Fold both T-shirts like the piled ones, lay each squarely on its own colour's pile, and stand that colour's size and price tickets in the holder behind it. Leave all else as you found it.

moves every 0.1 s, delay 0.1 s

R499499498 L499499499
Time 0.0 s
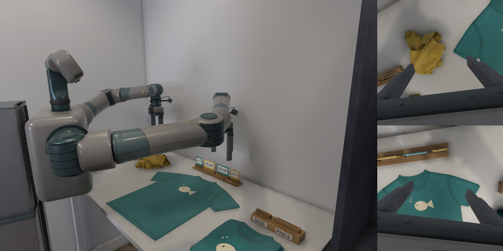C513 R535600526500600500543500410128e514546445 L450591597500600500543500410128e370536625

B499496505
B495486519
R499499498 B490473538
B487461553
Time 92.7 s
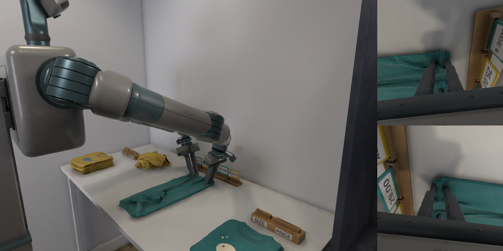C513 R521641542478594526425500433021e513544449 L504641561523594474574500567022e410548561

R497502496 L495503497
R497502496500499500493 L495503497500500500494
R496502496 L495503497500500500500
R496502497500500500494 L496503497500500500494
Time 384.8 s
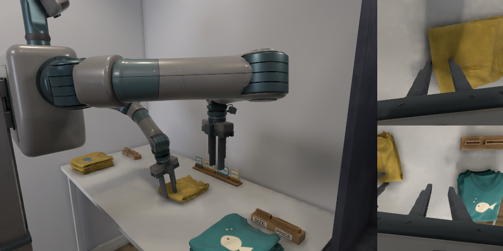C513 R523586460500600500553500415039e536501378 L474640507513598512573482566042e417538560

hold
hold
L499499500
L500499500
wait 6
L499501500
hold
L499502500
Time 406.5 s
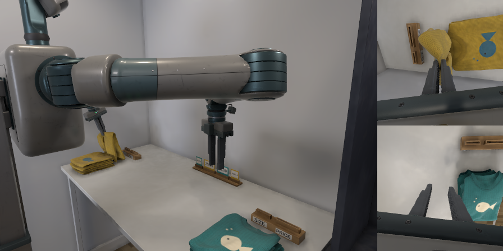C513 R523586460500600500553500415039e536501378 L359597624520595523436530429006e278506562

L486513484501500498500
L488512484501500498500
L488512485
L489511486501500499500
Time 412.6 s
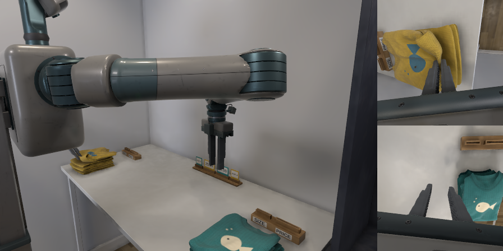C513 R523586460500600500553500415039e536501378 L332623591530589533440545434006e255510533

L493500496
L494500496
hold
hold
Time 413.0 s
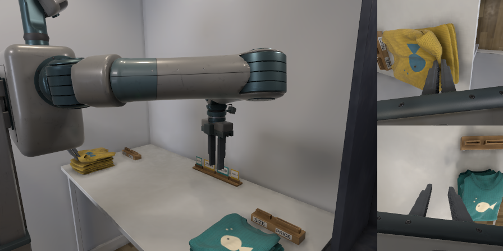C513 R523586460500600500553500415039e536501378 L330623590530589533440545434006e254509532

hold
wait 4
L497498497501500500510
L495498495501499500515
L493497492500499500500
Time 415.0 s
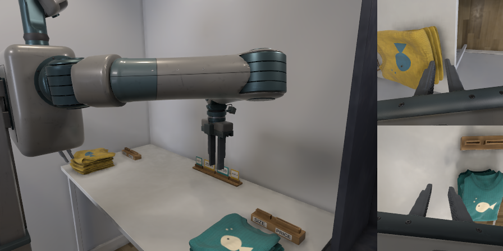C513 R523586460500600500553500415039e536501378 L322622581524593527438536430024e252503527

hold
hold
hold
hold
L500487502498501502510
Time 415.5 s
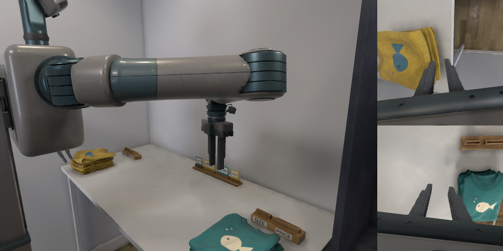C513 R523586460500600500553500415039e536501378 L321621580523594526438535430024e252502527

L501476506496501504520
L505467512494501505500
L509465518493500506509
L515466526493500507500
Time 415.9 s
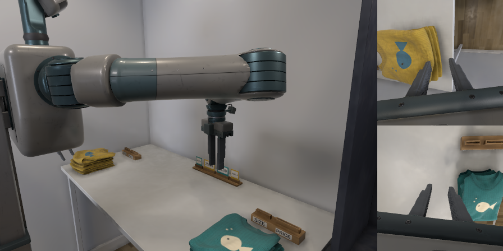C513 R523586460500600500553500415039e536501378 L321615582520596522436529429052e254496531

L520469534492500508508
L524471539492501508500
L527474542492500508508
L529481543493500507500
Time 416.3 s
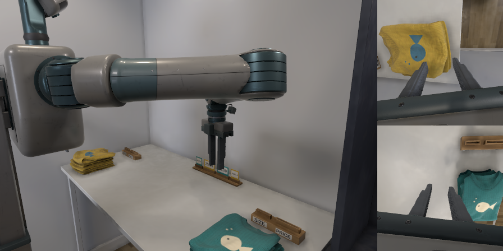C513 R523586460500600500553500415039e536501378 L327605593512598513434518427069e261497542

L531489543493500507506
L531495542494500506500
L530497541494500506505
L527498537495500505500
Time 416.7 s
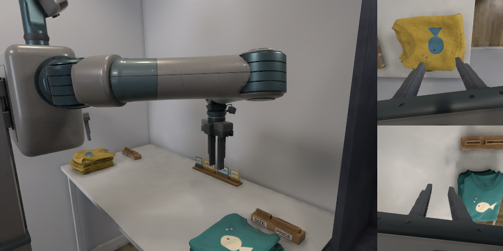C513 R523586461500600500553500415039e536501378 L336602608505600505433507426080e272501558

L524498532496500505500
L517498521
L509498511499500502500
hold
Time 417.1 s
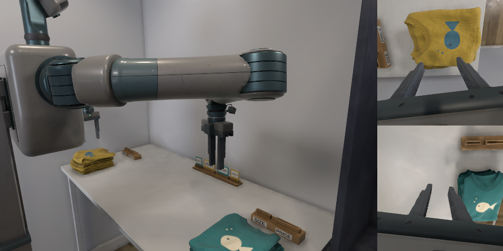C513 R523586461500600500553500415039e536501378 L343602618500600500433500426080e282505566

hold
L500499499
hold
hold
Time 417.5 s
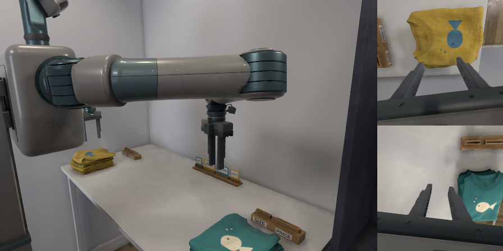C513 R522586460500600500553500415039e536501378 L343602618500600500433500426080e282505566

hold
L504505502500500500486
L508512505500500500467
L513520508
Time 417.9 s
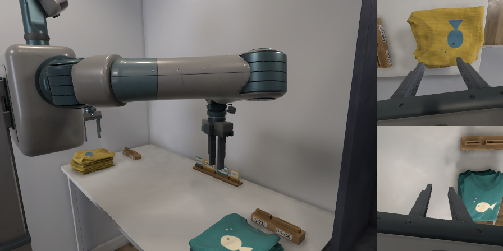C513 R523586460500600500553500415039e536501378 L344602619500600500433500426066e283506567

L516525510501500500480
L517529511
L516531510
L512533508
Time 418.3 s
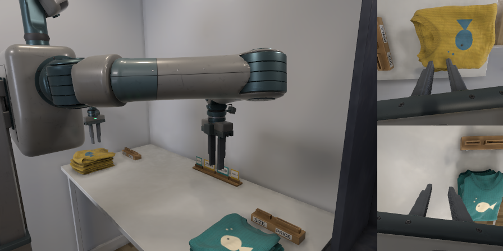C513 R523586461500600500553500415039e536501378 L348611622500600500433500426030e290509572

L508533504
L504532501
L503528500
L501520500
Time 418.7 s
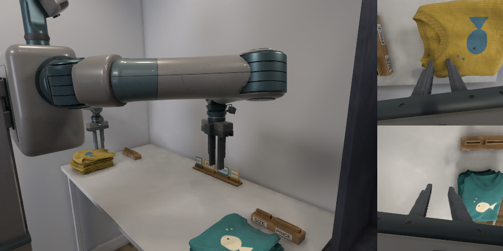C513 R523586461500600500553500415039e536501378 L351621624500600500433500426030e295513575

hold
L500504499500499500497
L500502499500500500509
hold
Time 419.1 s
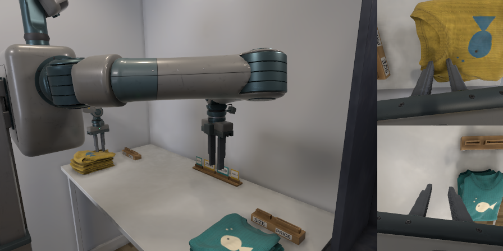C513 R523586460500600500553500415039e536501378 L351625624500600500433500426029e296514576

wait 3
L500501499
L500500499
hold
hold
L500499499
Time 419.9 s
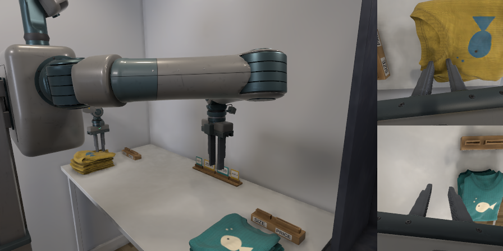C513 R523586460500600500553500415039e536501378 L351625624500600500433500426030e296514576

hold
L499500500
L498500501
L496499502
L496499503
L495500504
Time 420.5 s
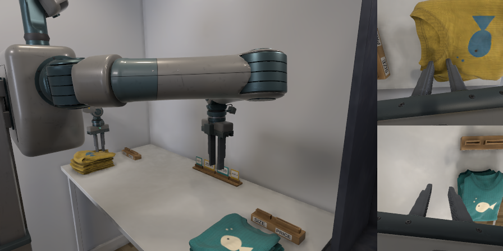C513 R523586460500600500553500415039e536501378 L351624625500600500433500426030e296514576

L495500504
L494499504
L494499504
L494500504
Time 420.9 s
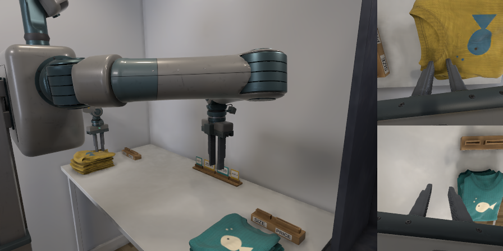C513 R523586460500600500553500415039e536501378 L349625626500600500433500426030e296514576

L495500504
L495499504
L495499504
L495499503
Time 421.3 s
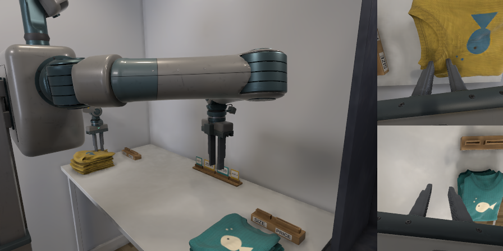C513 R523586460500600500553500415039e536501378 L348625628500600500433500426030e296514575

hold
hold
hold
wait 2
L499490499
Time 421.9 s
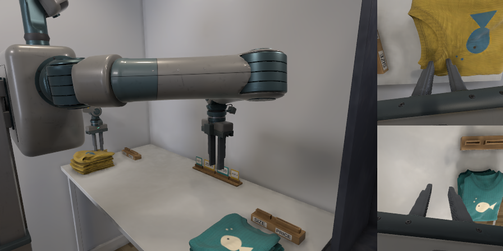C513 R523586460500600500553500415039e536501378 L347625628500600500433500426030e296514575

L498480499501499500500
L498470498
L499465495
L500465484
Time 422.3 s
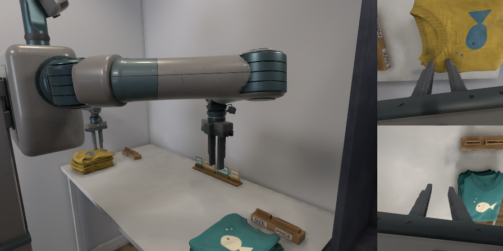C513 R522586461500600500553500415039e536501378 L347618628500600500433500425030e293512574

L501467474
L502470465
L501472460
L501474457
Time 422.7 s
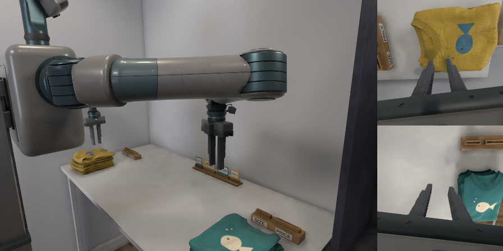C513 R523586460500600500553500415039e536501378 L348608619500600501433501425030e286507570

L501478455
L500485454
L499491453
L499494455
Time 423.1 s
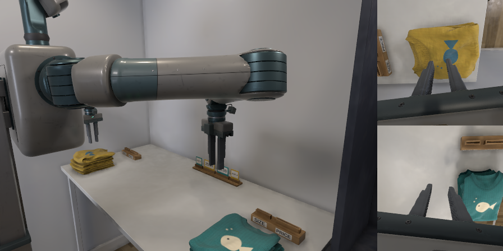C513 R523586460500600500553500415039e536501378 L348603605500600501433501425030e280504565

L499496457
L499497460
L498497465
L499498475
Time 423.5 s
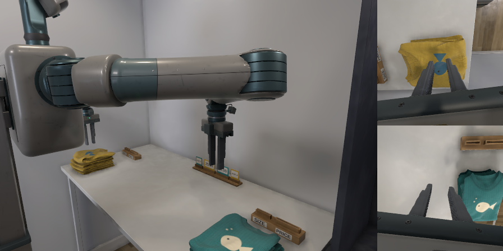C513 R523586460500600500553500415039e536501378 L349602593500600501433501425030e276502561

hold
hold
L500499497
hold
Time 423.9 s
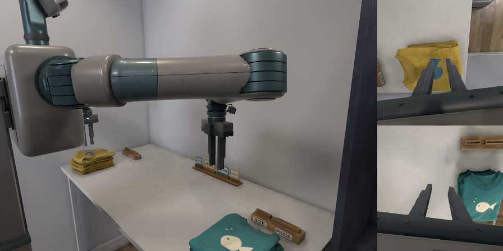C513 R523586461500600500553500415039e536501378 L349602590500600500433500425030e275501561

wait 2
L498499499500504500504
L497500500500509500509
L495501500500513500500
L495501500500516500505
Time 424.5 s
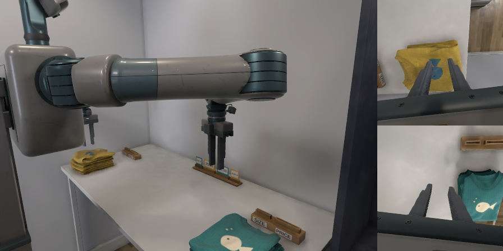C513 R523586460500600500553500415039e536501378 L348602590500600500430500429039e275501560

L495501500500517500500
L495501500500518500506
L494502500500519500500
L493502500500520500506
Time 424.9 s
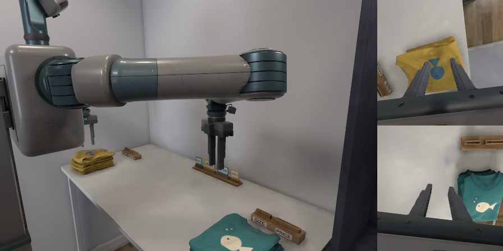C513 R523586460500600500553500415039e536501378 L347603590500600500418500443050e275501560

L493502500500521500500e498502499
L493502501500521500507e497502498
L493502501501522500500
L492502501501523500506
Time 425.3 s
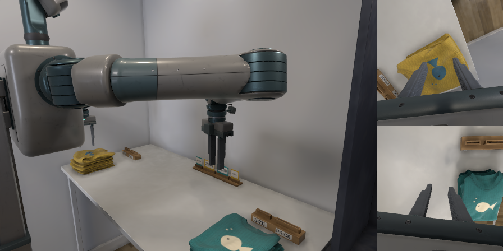C513 R523586460500600500553500415039e536501378 L345604590500600500407500463063e274501559

L492502500500523500500
L492502500500524500507
L493502501500524500500
L493502501500525500505
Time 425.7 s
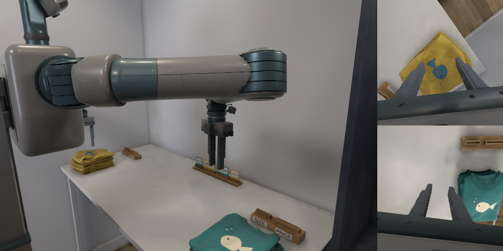C513 R523586460500600500553500415039e536501378 L342605591500600500401500488076e273500558

L493504501500525500500
L492506501500525500504
L492507502500524500500
L493508502500524500505
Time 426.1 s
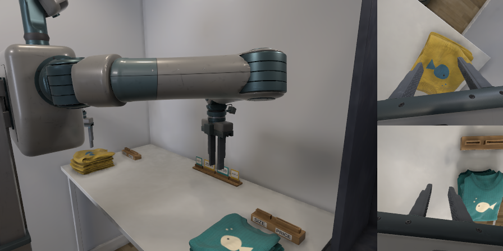C513 R523586460500600500553500415039e536501378 L340606591500600500401500515085e272500557

L493508503500524500500
L493508502500524500504
L493507502500523500500
L493507502500522500504
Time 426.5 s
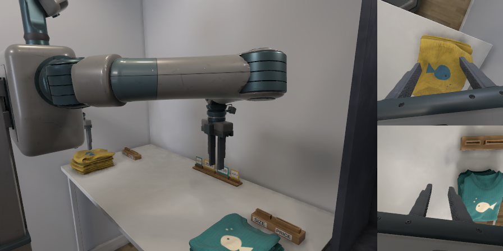C513 R523586460500600500553500415039e536501378 L337610593500600500410500543094e273499558

L493506502500522500500
L494507502500521499500
L495509501500519499500
L495512501501515500500
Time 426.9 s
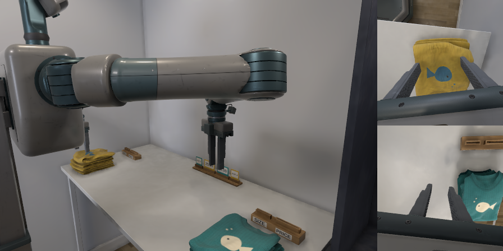C513 R523586460500600500553500415039e536501378 L336612594500600500421500561098e273499558

L497518500501510500500
L498523499501506500503
L499527499
L499526498500501500500
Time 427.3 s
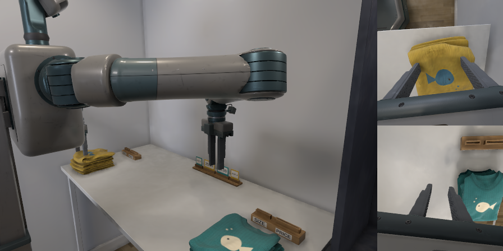C513 R523586460500600500553500415039e536501378 L335619594500600500428500570101e275501560

L499519498500500500497
hold
hold
hold
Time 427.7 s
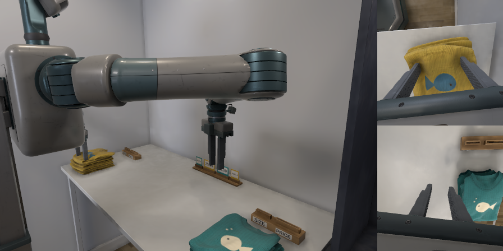C513 R523586461500600500553500415039e536501378 L335624594500600500428500570098e276503561

hold
hold
L500500499500500500503
hold
hold
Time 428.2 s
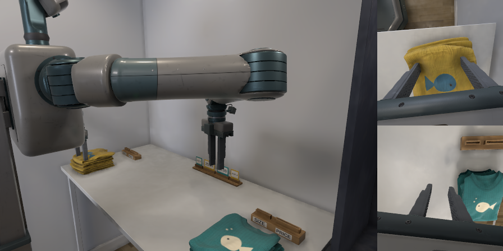C513 R523586460500600500553500415039e536501378 L335624594500600500428500570101e277503562

L500499499500500500497
hold
hold
hold
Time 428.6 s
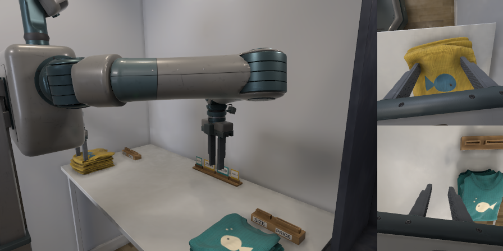C513 R523586460500600500553500415039e536501378 L335624594500600500428500570098e277503562

hold
L499500498500497500500
L498500498500495500503
L498501497500493500500
L497501497500492500500
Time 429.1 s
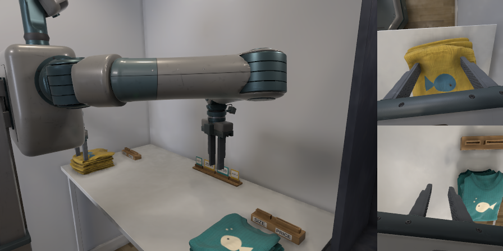C513 R523586460500600500553500415039e536501378 L334624593500600500426500567098e276503561

L497501497500492500500
L497501497500493500500
L498501498500495500500
L499500498500497500497
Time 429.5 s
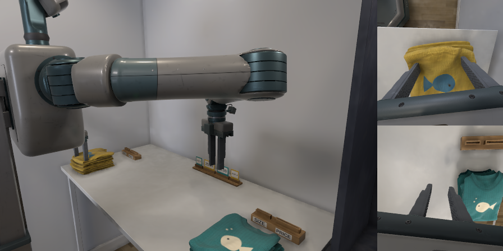C513 R523586460500600500553500415039e536501378 L334624593500600500421500561101e276502561

hold
hold
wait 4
L500500499500500500503
hold
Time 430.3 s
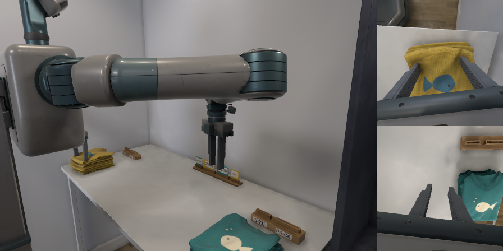C513 R523586460500600500553500415039e536501378 L334624593500600500420500560100e276502561

L500492499
L499480499e491497493
L501467499499500500497
L503457500499502500500
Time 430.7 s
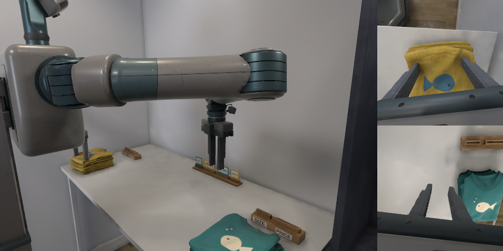C513 R523586461500600500553500415039e536501378 L334621593500600500420500560100e274501559

L508451501499505500500
L513447503500508500500
L517447504500510500500
L519448505500511500500
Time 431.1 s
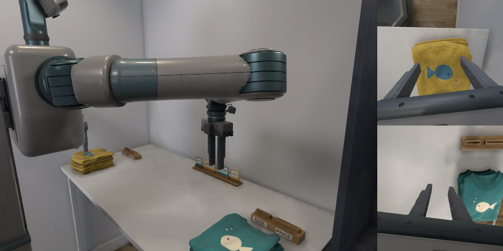C513 R523586460500600500553500415039e536501378 L336606594500600500424500564097e271499556

L519451504500510500503
L518455504500509500500
L513466503500507500500
L508479501
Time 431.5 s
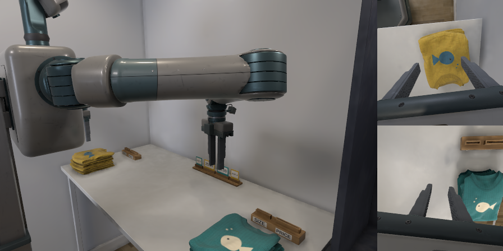C513 R523586460500600500553500415039e536501378 L342592596500600500431500572100e271498556

L503490500
hold
hold
hold
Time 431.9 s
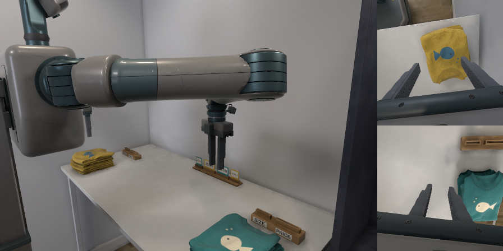C513 R523586460500600500553500415039e536501378 L343588596500600500433500574100e272498556

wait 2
R499499503501504500500
R498498508502509499500
R497498512503513499500
R496498514504515498500
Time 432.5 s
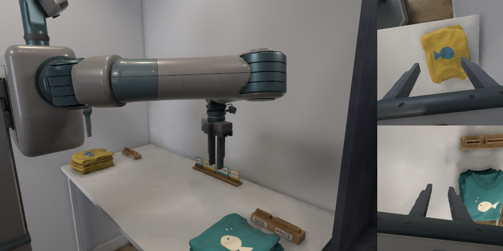C513 R522586462501600501547501412039e536501379 L343588596500600500433500574100e272498556

R496498515505516498500
R496497516505516498500
R496497517505517499500
R496497517505517499503
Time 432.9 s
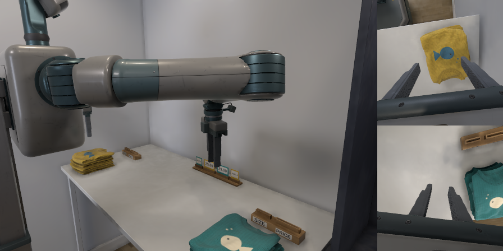C513 R521585468503600506530505405039e537502382 L343588596500600500433500574100e272498556

R496498518505518498500
R496498518505519498500
R496497519505520498500
R496497519505520498500e502498516
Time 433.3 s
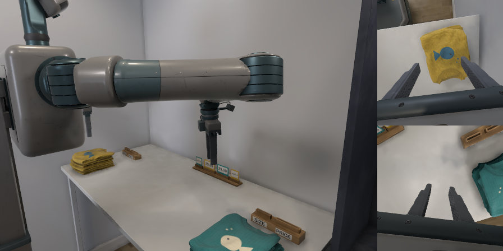C513 R519585474506599510511509401042e537503386 L343588596500600500433500574100e272498556

R496497520505520498500
R496497520506521498500
R496497521506522498500
R496497521506522498500
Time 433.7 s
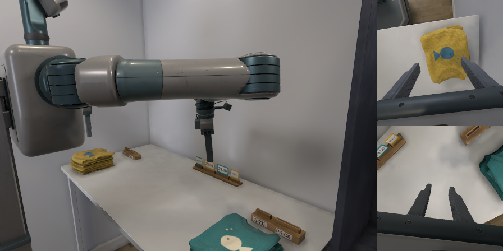C513 R518584480511598514488515402042e537502392 L343588596500600500433500574100e272498556

R496497521506522498500
R495497522506523498503
R495496523507523498500
R495496525507523498500
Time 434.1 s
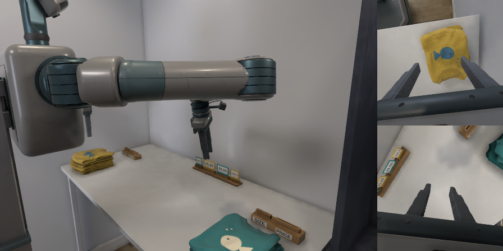C513 R516583489517597517462522410045e537504399 L343588596500600499433500574100e272498556

R495497528509523499500
R493498531510523500500
R493499534511523501500
R493498535512523501503e497508529
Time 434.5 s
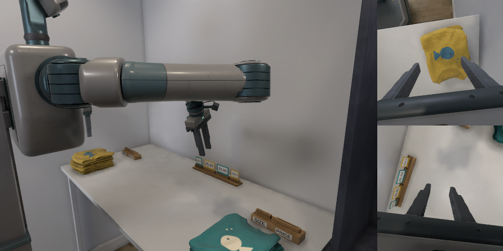C513 R514583497521596521444529423045e537507407 L343588596500600499433500574100e272498556

R493498536512523501500
R492498536512523501500
R492498536512523501500
R492498536513522501503
